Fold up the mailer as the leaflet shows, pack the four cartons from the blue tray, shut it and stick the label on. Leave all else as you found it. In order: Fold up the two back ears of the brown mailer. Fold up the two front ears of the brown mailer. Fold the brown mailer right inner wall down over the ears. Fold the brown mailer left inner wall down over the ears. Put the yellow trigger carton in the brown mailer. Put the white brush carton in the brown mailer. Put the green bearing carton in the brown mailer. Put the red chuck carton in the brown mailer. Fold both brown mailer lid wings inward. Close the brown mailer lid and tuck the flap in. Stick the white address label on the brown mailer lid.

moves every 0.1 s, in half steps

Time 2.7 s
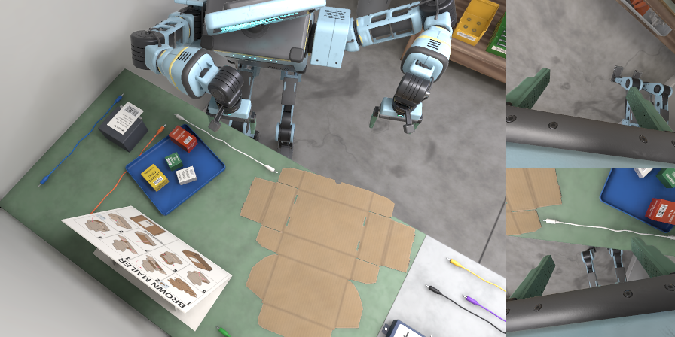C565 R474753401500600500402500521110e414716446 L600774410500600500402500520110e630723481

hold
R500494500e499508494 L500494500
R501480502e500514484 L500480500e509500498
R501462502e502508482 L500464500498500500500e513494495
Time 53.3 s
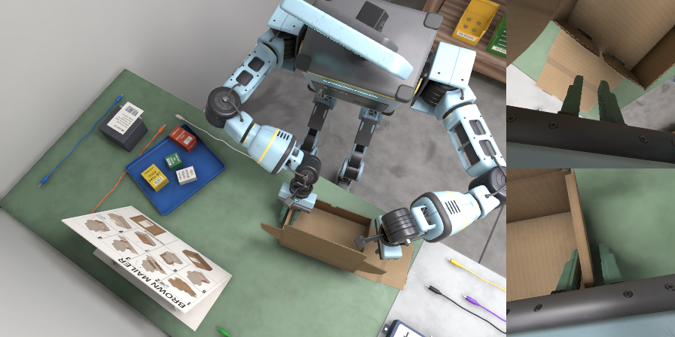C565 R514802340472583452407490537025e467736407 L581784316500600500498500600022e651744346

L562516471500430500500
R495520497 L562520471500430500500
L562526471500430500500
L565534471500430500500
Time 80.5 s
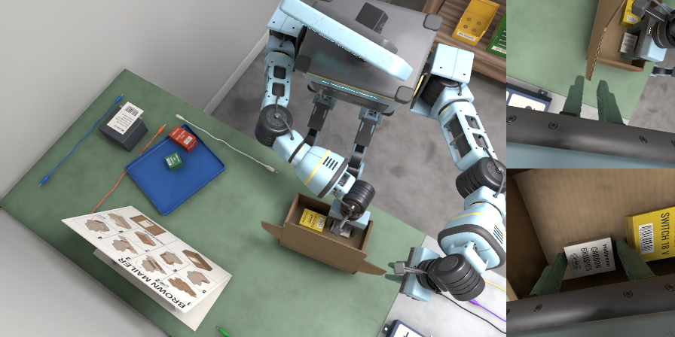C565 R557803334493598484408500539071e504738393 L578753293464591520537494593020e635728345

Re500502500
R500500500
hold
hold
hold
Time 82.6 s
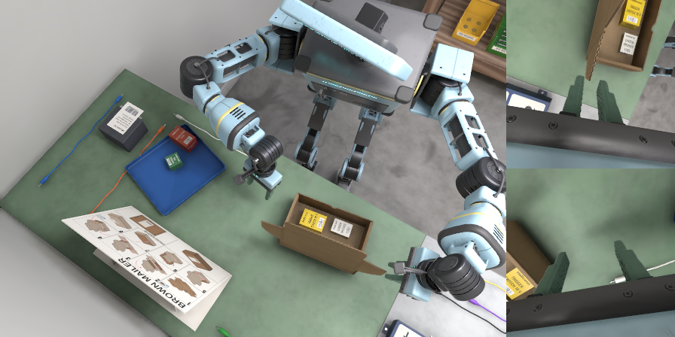C565 R489784363488598487427500569065e447726429 L578752293464591520537494593020e635728345

R382504550501518502500
R384504552500518500500e454510589
R384502552500518500500e462510588
R382502550500518500500e469512584
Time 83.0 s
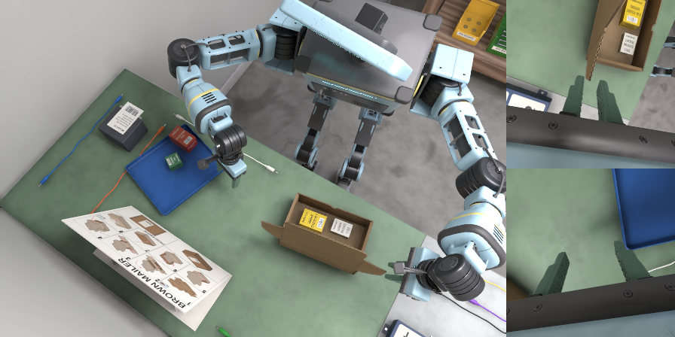C565 R467785373487598488436500577065e437729449 L578753293464591520537494593020e635728345

R382502550500518500500e475514582
R382504550501518502500e481516574
R384502549501518502500e486516570
R384504552500518500500e491514563
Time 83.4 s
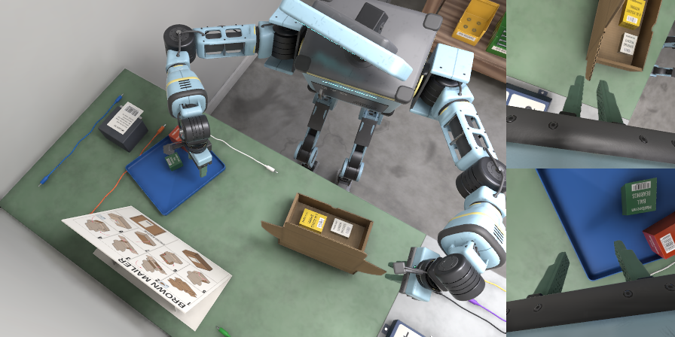C565 R438785385485598491448500586065e432732466 L578753293464591520537494593020e635728345

R382502550500518500500
R390502546501516502500
R432502529501510502500
R478502511
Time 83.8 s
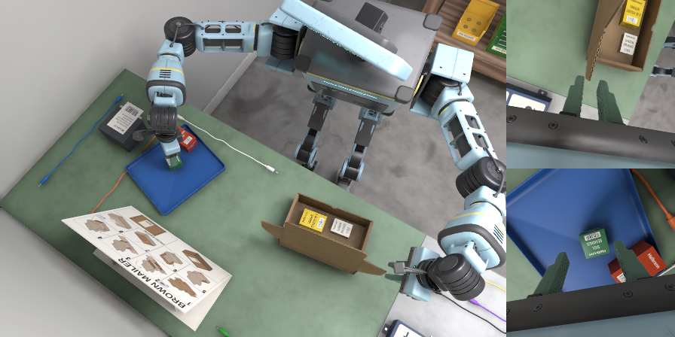C565 R417786394484599493458500591065e431735475 L578752293464591520537494593020e635728345

hold
hold
hold
hold
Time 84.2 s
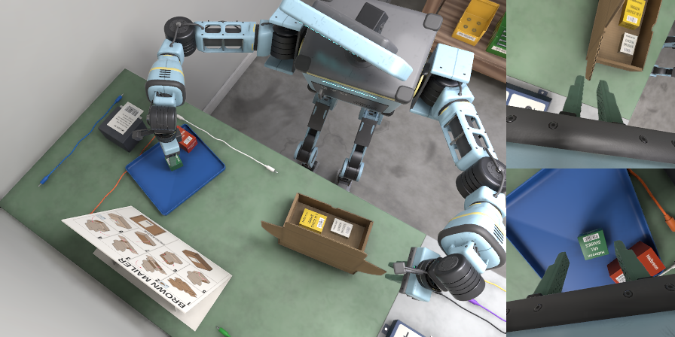C565 R417786394484598493458500591065e431735475 L578753293464591520537494593020e635728345

R500522503500494500500
R501546504500490500500
R498566504500492500500
R498570501500496500497
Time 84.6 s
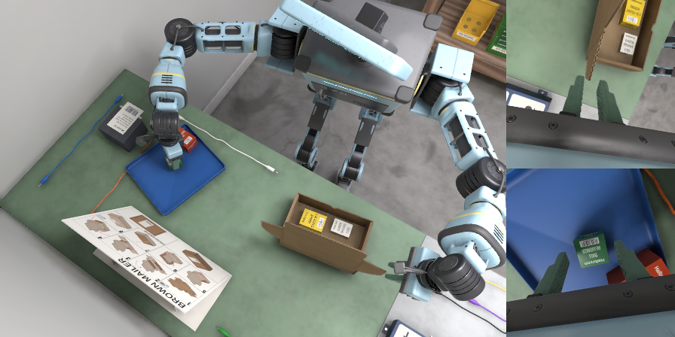C565 R417796395484598492453500588065e431738476 L578753293464591520537494593020e635728345

R500552500
R500530500
R500512500500500500497
hold
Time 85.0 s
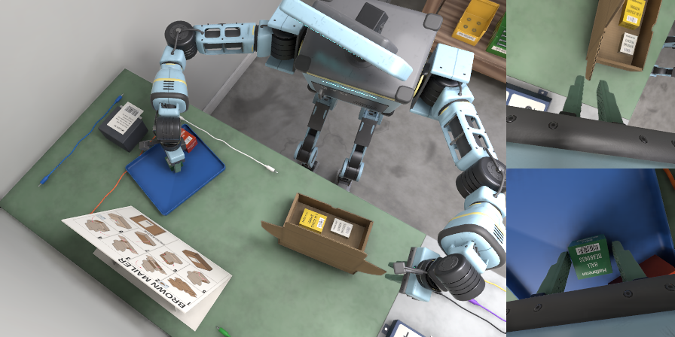C565 R417802395484598492453499588059e431740476 L578753293464591520537494593020e635728345

R500500500500500500497
hold
R500500500500500500497
hold
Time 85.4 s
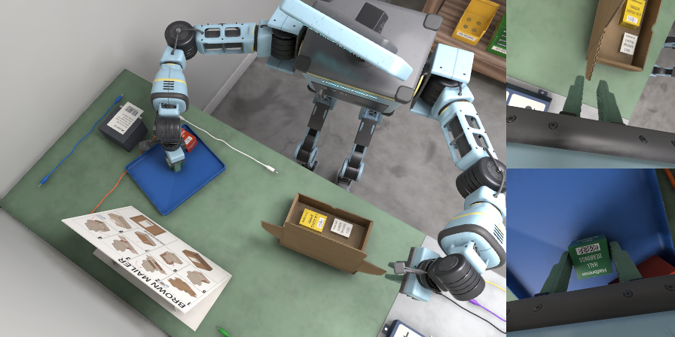C565 R417802395484598492453499588053e431740475 L578753293464591520537494593020e635728345

R500500500500500500497
hold
R500500500500500500497
hold
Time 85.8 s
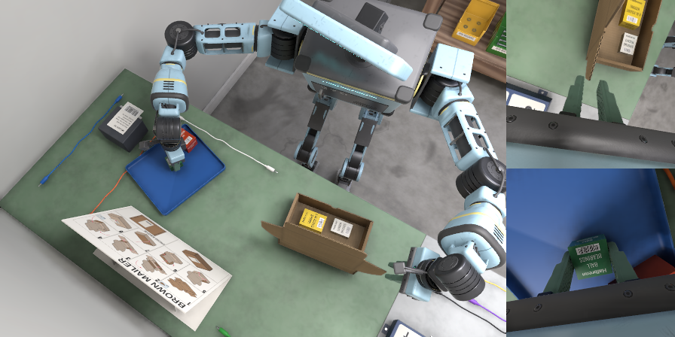C565 R417802395484598492453499588047e431740475 L578753293464591520537494593020e635728345

R500500500499500498497
hold
R500494500500500500497
R500472500e500486500
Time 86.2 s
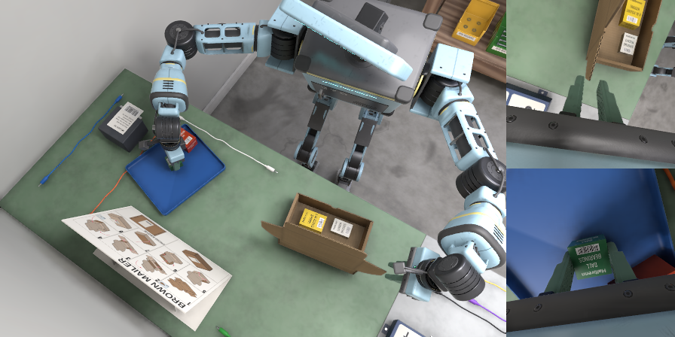C565 R417801395485599492453500588045e431740476 L578753293464591520537494593020e635728345

R502444499e500480500
R502418499e503478500
R515414493500498500500e502478493
R557442468500486500500e502480472
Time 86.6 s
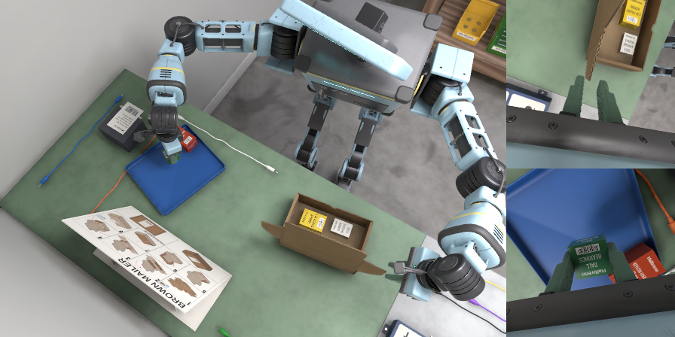C565 R419785394485598491452500588045e431735476 L578752293464591520537494593020e635728345

R598476446500476500500e504482449
R617490437501472502500e507482437
R619492436500472500500e511478430
R617492437500472500500
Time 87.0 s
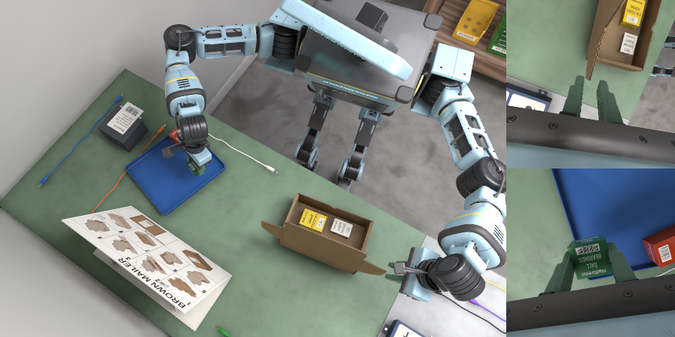C565 R444783380486598489435500576045e433731463 L578753293464591520537494593020e635727345

R616492438500472500500
R616490436499472498500
R619490436500472497500e536482409
R617490437502472499500e543476411
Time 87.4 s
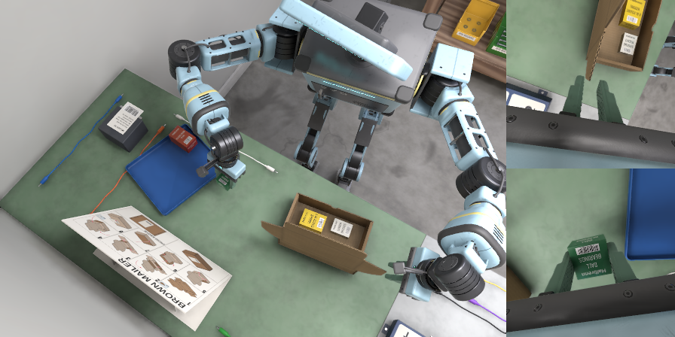C565 R470781366489599487420500560045e439728445 L578753293464591520537494593020e635728345

R616490436500470500500
R614490437499472498500
R616492436499474498500e562490416
R612496431500480500500e575490412
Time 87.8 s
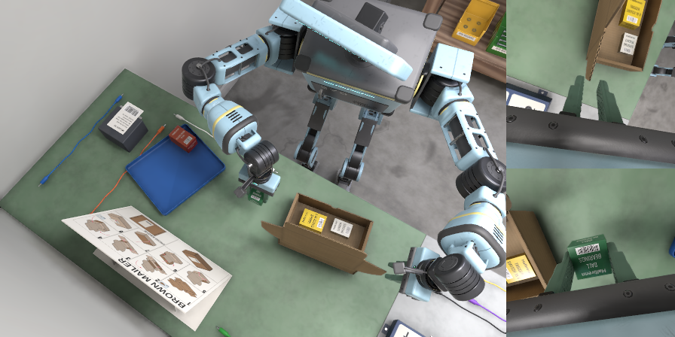C565 R495779352492599485410500543045e451725425 L578753293464591520537494593020e635728345

R607500425500486500500e584500413
R603504418e593504418
R598508414e603508423
R596508413e614510430
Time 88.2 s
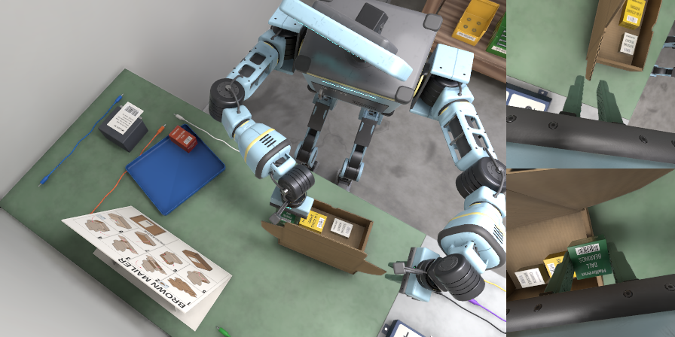C565 R517780335493599485408500539045e472725407 L578753293464591520537494593020e635728345

R584508423497500500500
R549506456
hold
hold
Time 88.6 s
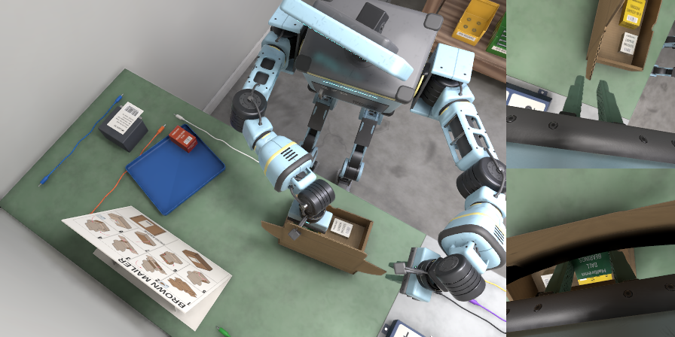C565 R526781327493599484408500539045e487727399 L578753293464591520537494593020e635728345

hold
hold
R498516494
R495538491
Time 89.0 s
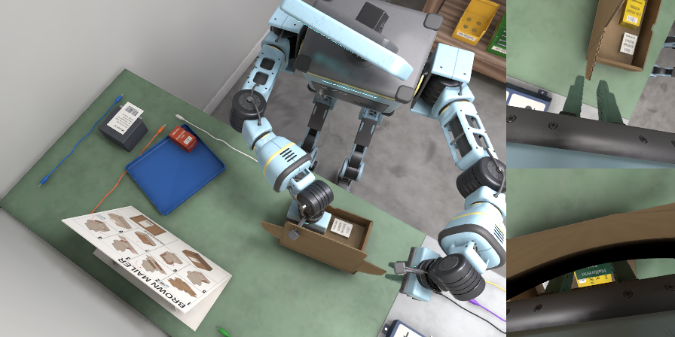C565 R526782326493598484408500539045e486728399 L578753293464591520537494593020e635728345

R495568494
R497584497
R499580498
R500560497500500500512e503526497
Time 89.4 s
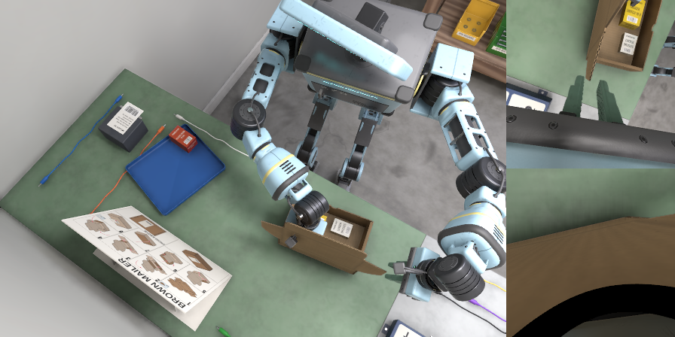C565 R525800325493599484408500539045e486737398 L578753293464591520537494593020e635728345

R499536498
R500516500
hold
hold
hold
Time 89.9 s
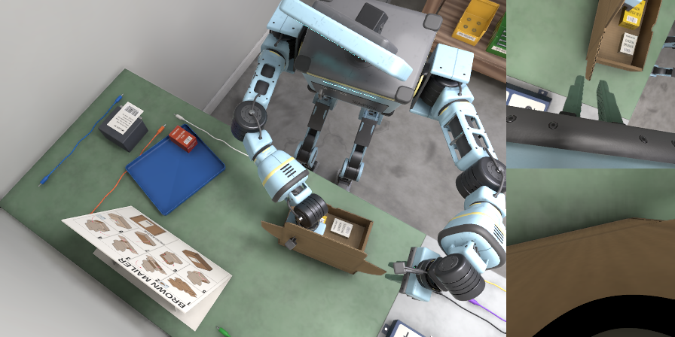C565 R525803325493599484408500539057e487739397 L578752293464591520537494593020e635728345

R500462500
R500424500
R502402506
R499406517e491444511
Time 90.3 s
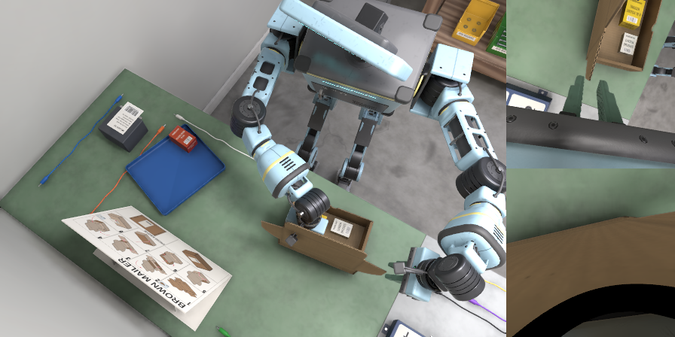C565 R525790326493599484408500539057e486733398 L578753293464591520537494593020e635728345

R464438541
R426478568
R408500581
R408502583500502500510e398492571
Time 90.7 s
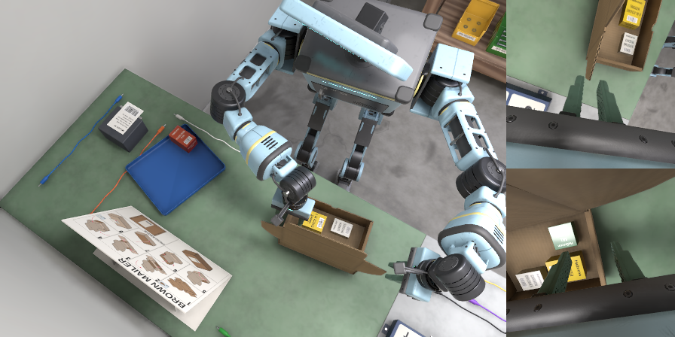C565 R513782338493598484408500539057e469727408 L578753293464591520537494593020e635728345

R413502579501518502500e413492571
R416504574501534502500e429490568
R419508569502544499500
R421504567500548500500
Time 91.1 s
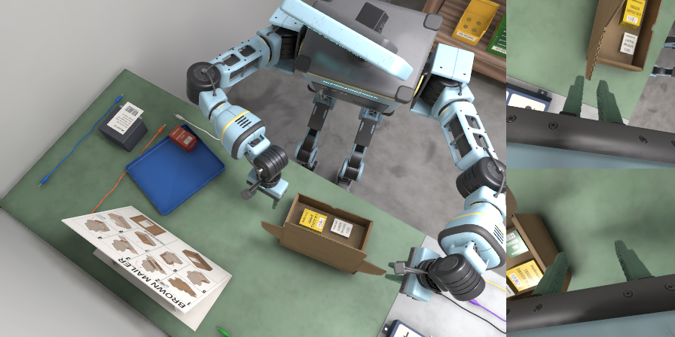C565 R494782354490598485418500558067e453725423 L578753293464591520537494593020e635728345

R424504568501550502500
R424504568501550502500
R425504566502548499500e459500569
R424504565500548500500e462502572
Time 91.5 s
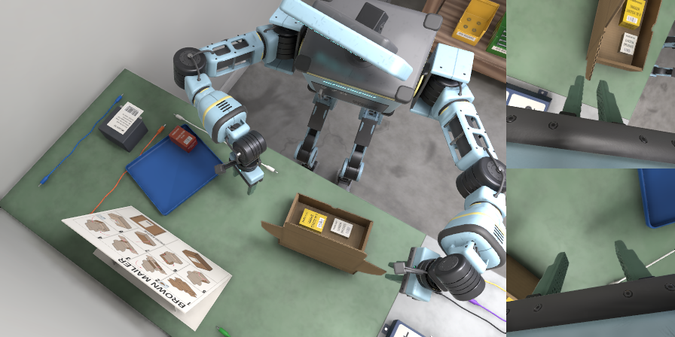C565 R478783369486598490445500583067e442726438 L578753293464591520537494593020e635728345

R424504565501548502500e466506571
R424506568501548502500e468510574
R425504566500548500500e473510576
R425504566500550500500e477512575
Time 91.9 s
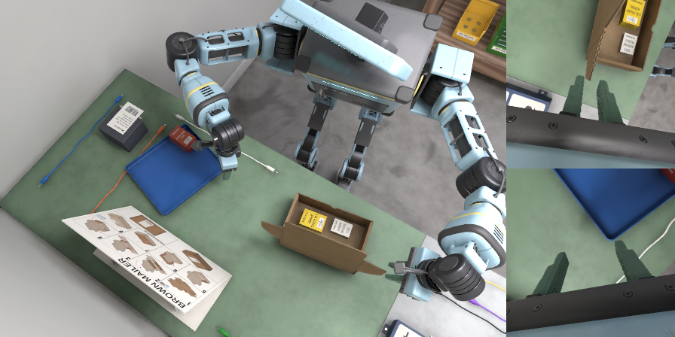C565 R461784383483598496478501598067e436727454 L578753293464591520537494593020e635728345

R425504566501550502500e481514571
R425504566501548502500e484518574
R426504568500548500500e488518576
R426504568500548500500
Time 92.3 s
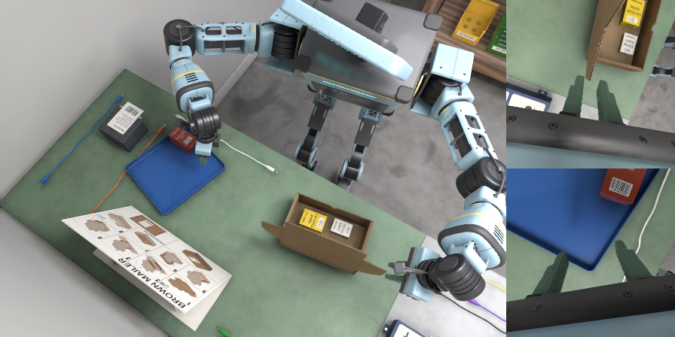C565 R445785398483598502515500599067e432731470 L578753293464591520537494593020e635728345

R427504565501548502500
R427504565501548502500
R427504565500548500500
R432504563500546500500
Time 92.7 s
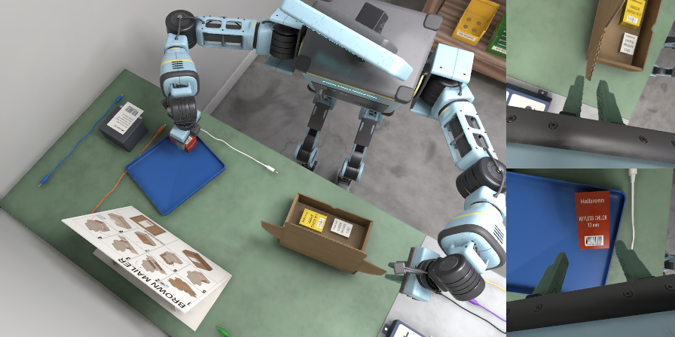C565 R431786410484598508545500589067e432736484 L578753293464591520537494593020e635728345

R457502539501528502500
R486500512
R499500498500500500500
R502500499500500500500
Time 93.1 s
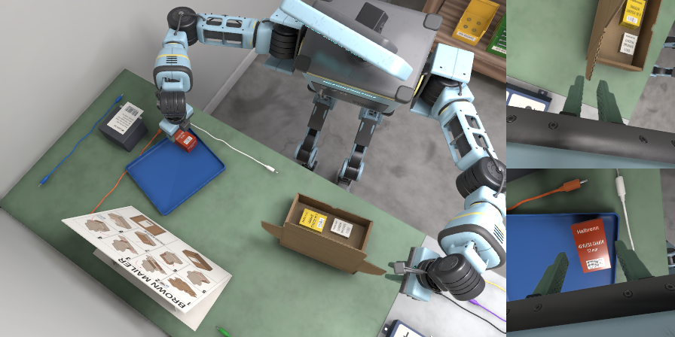C565 R424786417486598510560500580067e432737488 L578753293464591520537494593020e635728345

R500504500
R501522502
R500542503
R500554503
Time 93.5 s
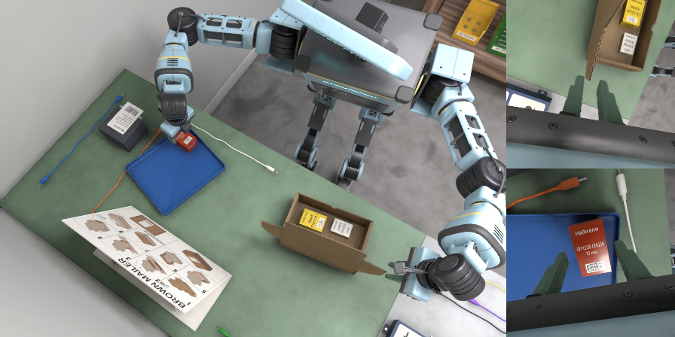C565 R424791417486598510560500580067e432738488 L578753293464591520537494593020e635728345

R501556502500500500497
R500542500
R500524500500500500497
R500510500
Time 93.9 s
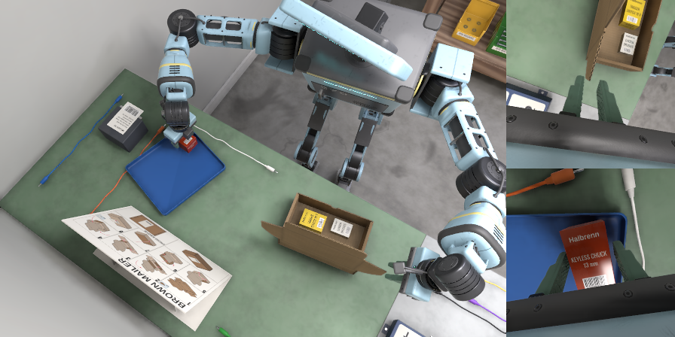C565 R424800417486598511560500580062e432740488 L578753293464591520537494593020e635728345

R500504500500500500497
hold
R500500500500500500497
hold
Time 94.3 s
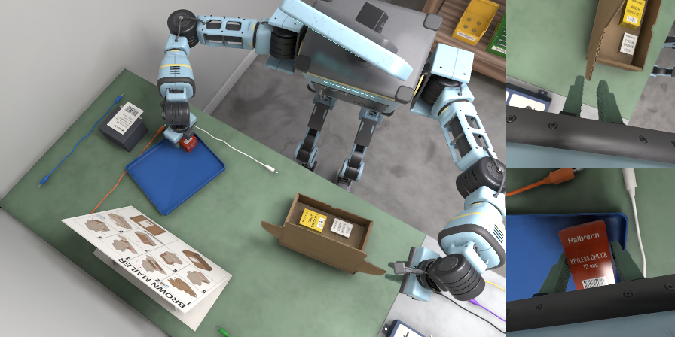C565 R424801417486598511560500580056e432740488 L578753293464591520537494593020e635728345

R500500500500500500497
hold
R500500500500500500497
hold
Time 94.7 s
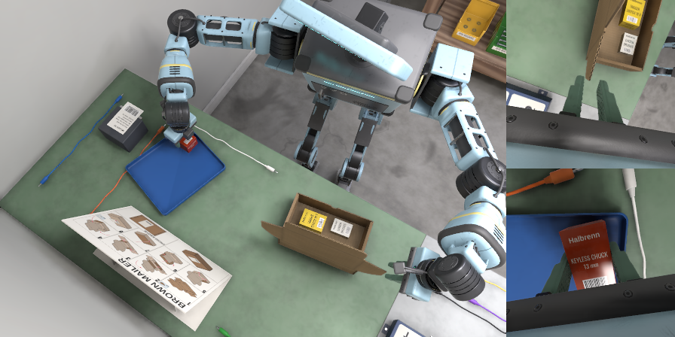C565 R424801417486598511560500580050e432740488 L578753293464591520537494593020e635728345

R500496500500500500497
R500476500
R500450500e498486501
R502422499e503480500
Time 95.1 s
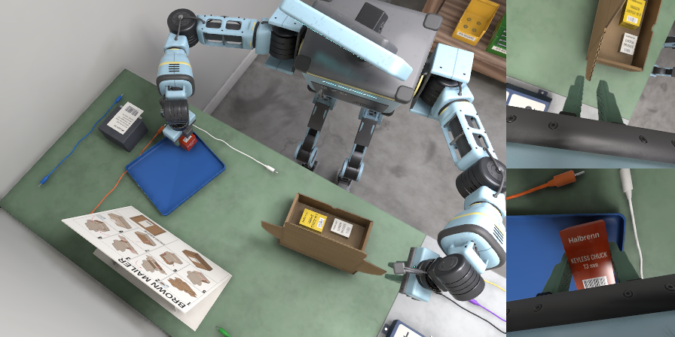C565 R423796418486598511560500580049e432739489 L578752293464591520537494593020e635727345

R505408493500498500500e502478493
R531436471500478500500e499478472
R558472445500458500500e497478453
R574490432500448500500e498478442
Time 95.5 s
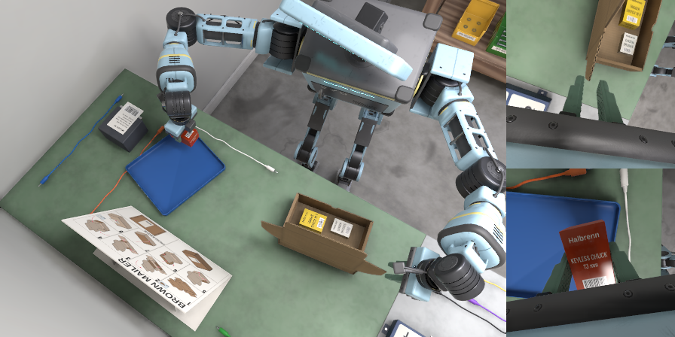C565 R430783412484598508547500588049e432734483 L578753293464591520537494593020e635728345

R575492431502446499500e499478438
R575492434502448499500e502478435
R576492432500448500500e507474431
R575492434499446498500
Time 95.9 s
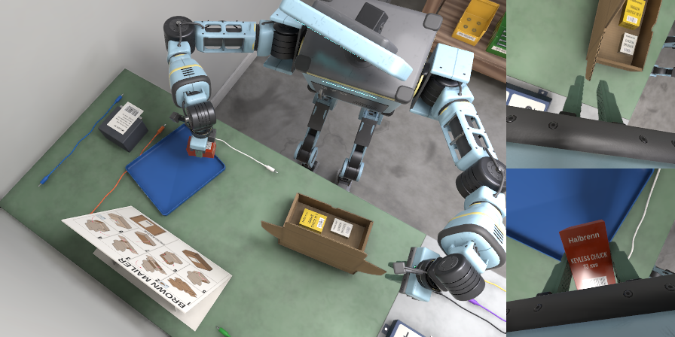C565 R446781397482598502509500600049e432729469 L578752293464591520537494593020e635728345

R575492434499446498500
R575492434500448500500
R575492431500448500500
R575490431499448498500e526482428
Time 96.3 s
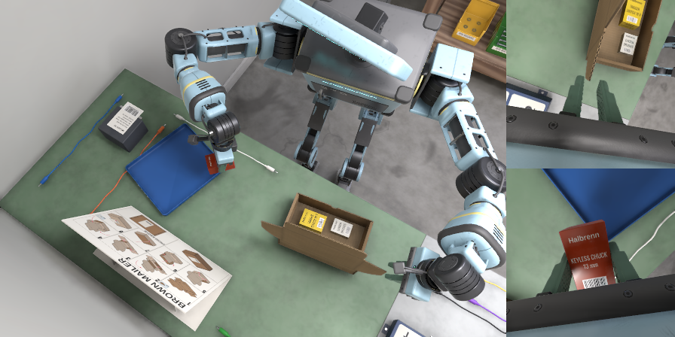C565 R463779382483598495469500595049e436726453 L578753293464591520537494593020e635728345

R575492434499448498500e528484431
R575490434500448500500e533486430
R578492434500448500500e537488429
R578490434500446500500
